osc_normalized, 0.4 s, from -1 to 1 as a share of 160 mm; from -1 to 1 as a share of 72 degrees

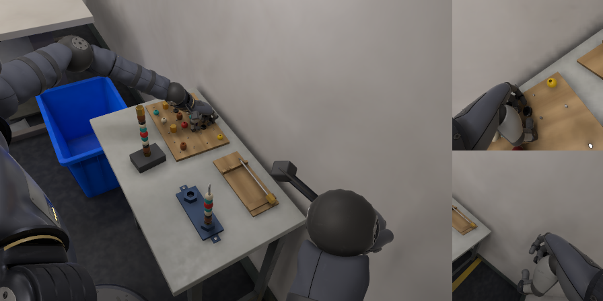R 478 -391 385, 0 0 -100, 100 0 0, 21, tips 16 22 106, 17 73 107, 6 44 74, -10 40 66, -22 39 59. L 690 273 9, 0 0 -100, -100 7 0, 19, tips 17 -23 106, 17 -70 108, 6 -44 75, -10 -40 66, -21 -39 60. Base. Camera 143 -465 895, 45 50 -74, 78 -62 6

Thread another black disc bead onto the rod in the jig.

[0.000, 0.000, 0.000, 0.000, 0.000, 0.000, 0.56, 0.000, 0.000, 0.000, 0.000, 0.000, 0.000, 0.000, 0.000, 0.000, 0.000, 0.000, 0.000, 0.000, 0.000, 0.000, 0.000, 0.000, 0.000, 0.000, 0.000, 0.000, 0.80, 0.004, -0.016, 0.000, 0.006, 0.043, 0.000, 0.000, 0.000, 0.000, 0.000, 0.000, 0.000, 0.000, 0.000, 0.000, 0.000, 0.000, 0.000]
